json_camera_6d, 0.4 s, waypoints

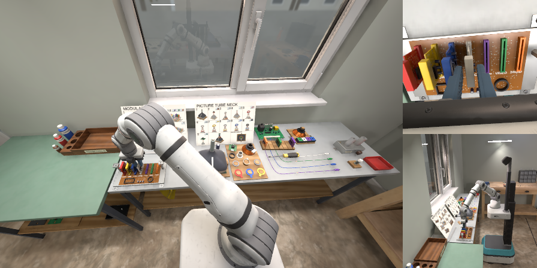R -368 177 786, 0 69 72, 100 -5 5, 21. Base. Camera 771, 0 -69 -72
{"arm": {"position": [-0.368, 0.177, 0.786], "rotation": [-0.072, -0.721, 0.689, 0.997, -0.049, 0.053], "gripper": 0.021}, "base": [0.000, 0.000, 0.000]}

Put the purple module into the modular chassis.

{"arm": {"position": [-0.353, 0.141, 0.752], "rotation": [-0.028, -0.740, 0.672, 0.999, -0.008, 0.033], "gripper": 0.021}, "base": [0.000, 0.000, 0.000]}
